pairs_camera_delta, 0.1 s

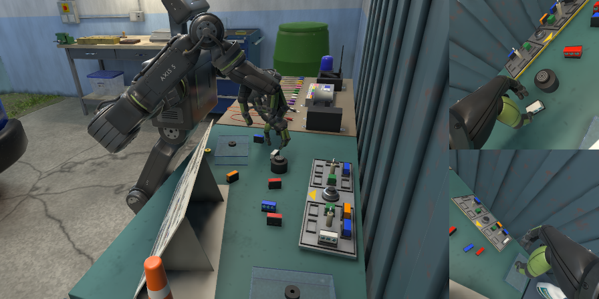R 82 -68 698, 5 88 47, 100 -3 -7, 35, tips 15 22 124, 24 72 125, 7 72 125, -10 40 66, -22 39 60. L 206 -22 1258, 5 88 48, -84 -22 50, 37, tips 15 -21 124, 23 -73 125, 7 -72 125, -10 -40 66, -21 -39 59. Base. Camera 660, -5 -88 -48

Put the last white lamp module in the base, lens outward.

R: position x=-1 y=+0 z=+0 grip=+1 thumb thumb_x=+0 thumb_y=-1 thumb_z=+0 index index_x=+0 index_y=+0 index_z=+0 middle middle_x=+0 middle_y=+0 middle_z=+0 ring ring_x=+0 ring_y=+0 ring_z=+0 little little_x=+0 little_y=+0 little_z=+0 | L: position x=+0 y=+4 z=+2 rotation rx=-0.1 ry=+0.0 rz=+0.0 thumb thumb_x=+0 thumb_y=+0 thumb_z=+0 index index_x=+0 index_y=+0 index_z=-1 middle middle_x=+0 middle_y=+0 middle_z=+0 ring ring_x=+0 ring_y=+0 ring_z=+0 little little_x=+0 little_y=+0 little_z=+0 | base forward=+0 left=+0 turn_left=+0.0
